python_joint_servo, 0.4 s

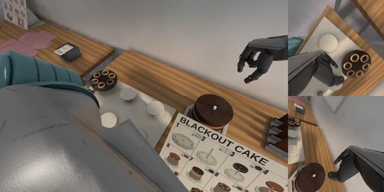R joints 89 2 -73 75 71 -69 17, 500 119 1197, 0 0 -100, 58 82 0, 16, tips 15 25 125, 15 69 125, 7 43 75. L joints -48 9 60 120 67 -62 145, 167 559 979, 94 18 -28, 27 5 96, 19, tips 15 -23 125, 15 -70 125, 6 -43 74. Torso joints 435. Base. Head 52 52. Camera 78 59 1484, 38 48 -79, 79 -62 0
right.servo_j([1.551, 0.031, -1.275, 1.306, 1.238, -1.213, 0.301])
right.gripper.move(0.016)
right.move_thumb(0.015, 0.025, 0.125)
right.move_index(0.015, 0.069, 0.125)
right.move_middle(0.007, 0.043, 0.075)
left.servo_j([-0.831, 0.161, 1.054, 2.090, 1.164, -1.086, 2.523])
left.gripper.move(0.019)
left.move_thumb(0.015, -0.023, 0.125)
left.move_index(0.015, -0.070, 0.125)
left.move_middle(0.006, -0.043, 0.074)
torso.move(0.435)
base.move(0.000, 0.000, 0.000)
head.move(0.905, 0.909)

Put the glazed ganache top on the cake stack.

right.servo_j([1.549, 0.030, -1.276, 1.306, 1.237, -1.212, 0.301])
right.move_thumb(0.015, 0.025, 0.124)
left.servo_j([-0.802, 0.146, 1.048, 1.972, 1.121, -0.984, 2.549])
left.gripper.move(0.018)
left.move_middle(0.006, -0.043, 0.075)
